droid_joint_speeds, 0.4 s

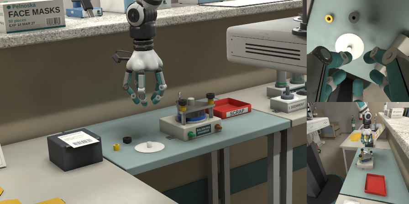R joints -20 45 103 1 32 137, 554 183 146, 0 1 -100, -46 -89 -1, 40, tips 0 -28 147, 27 -8 147, 17 23 147, -16 23 147, -27 -9 147. Torso joints 799. Base. Camera -678 972 532, 81 -53 -26, -56 -82 -6

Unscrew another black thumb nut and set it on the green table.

[0.35, -0.20, 0.38, -0.01, -0.18, 0.98, 0.74, 0.000, 0.000, 0.000, 0.000, 0.000, 0.000, 0.000, 0.000, 0.000, 0.000, 0.000, 0.000, 0.000, 0.000, 0.000, 0.000, 0.000, 0.000, 0.000]
